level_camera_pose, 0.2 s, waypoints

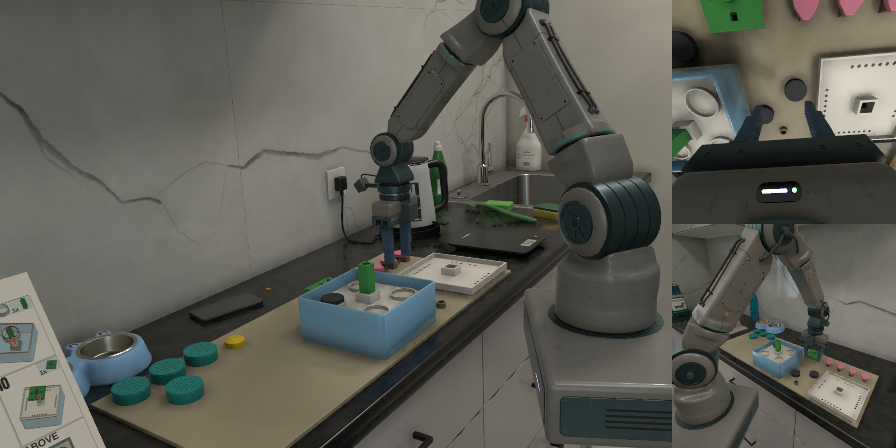R 102 400 1275, 0 100 -1, 59 1 81, 56. Base. Camera 506, -2 25 97, 100 7 0
R526600569500600499559501581056 B500500500

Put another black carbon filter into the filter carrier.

R528608572501600499559500581056
